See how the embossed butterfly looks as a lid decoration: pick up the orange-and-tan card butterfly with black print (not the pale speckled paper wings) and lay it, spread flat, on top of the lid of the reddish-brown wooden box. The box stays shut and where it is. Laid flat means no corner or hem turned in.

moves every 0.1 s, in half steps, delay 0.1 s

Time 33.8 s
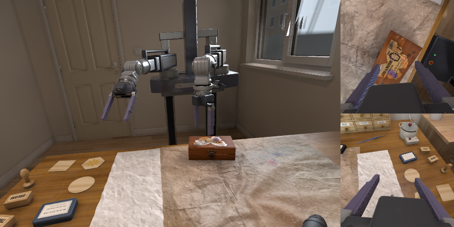C519 R445551402478564426404500529080e466511472 L527573417500600501455500589079e535511440

R500468500e499462494 L500460500e502462502
hold
hold
hold
hold
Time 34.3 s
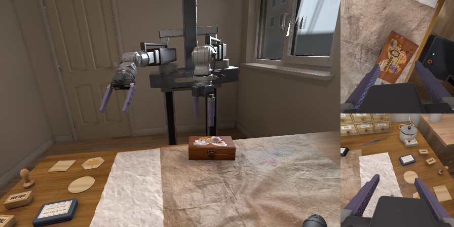C519 R445544401478565428404500529080e466503471 L527566417500600501455500589079e535503440

hold
hold
hold
hold
hold
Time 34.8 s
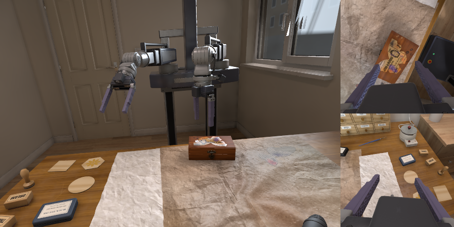C519 R445545401478565428404500529080e466503471 L527566417500600501455500589079e535503440

hold
hold
hold
hold
hold
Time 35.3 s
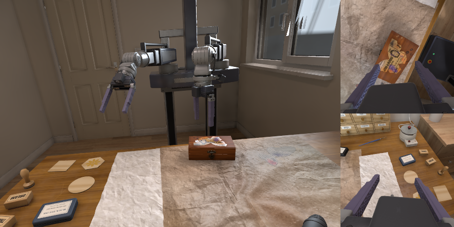C519 R445544401478565428404500529080e466503471 L527566417500600501455500589079e535503440

done
